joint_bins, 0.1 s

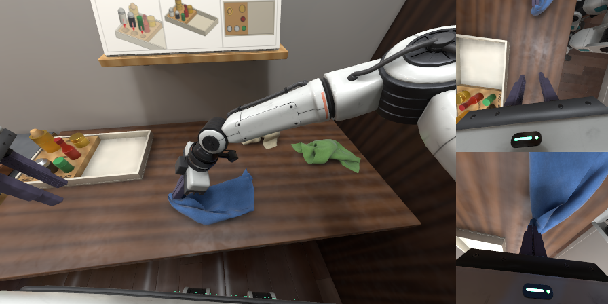R joints 101 -1 -120 90 117 -32 149, 375 169 845, -9 49 -87, -97 -25 -4, 2. L joints 68 103 -61 124 -75 86 -43, 311 411 957, 8 -16 -98, -90 -43 0, 37. Torso joints 337. Base. Head 3 49. Camera 148 4 1303, 66 3 -75, 5 -100 0

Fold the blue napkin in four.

127 125 128 125 127 128 129 2 128 128 128 128 128 128 128 74 128 128 128 128 128 128
